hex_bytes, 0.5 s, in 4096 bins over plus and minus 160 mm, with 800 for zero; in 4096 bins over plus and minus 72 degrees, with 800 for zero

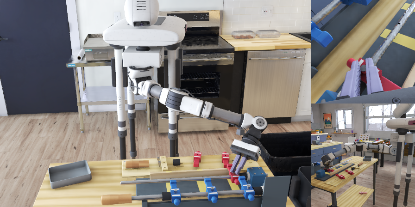R 309 765 1119, -52 60 -61, -76 1 66, 11. Base. Camera 1670, -1 39 92, 100 2 0

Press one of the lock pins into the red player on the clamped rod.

7CA8008287FB8017FFEFD800800800
